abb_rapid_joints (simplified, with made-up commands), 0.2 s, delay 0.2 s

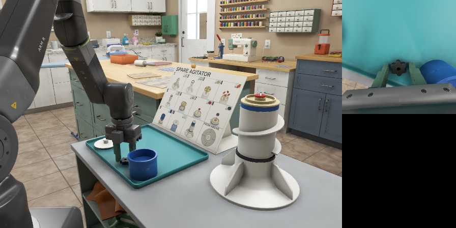R joints 13 52 96 0 32 10, 495 -165 22, 0 0 -100, -39 -92 0, 46. Torso joints 453. Base. Camera -296 -319 437, 95 0 -31, -1 -100 -2
MoveAbsJ [12.7,52.0,95.6,0.0,32.4,10.1], v10, fine, tool0;
g_MoveTo 45.9;
Set_torso [452.6];
Set_base [0.0,0.0,0.0];

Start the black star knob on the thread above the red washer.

MoveAbsJ [12.6,51.3,95.6,0.0,33.1,10.1], v20, fine, tool0;
g_MoveTo 27.0;
Set_base [0.0,-0.1,0.0];
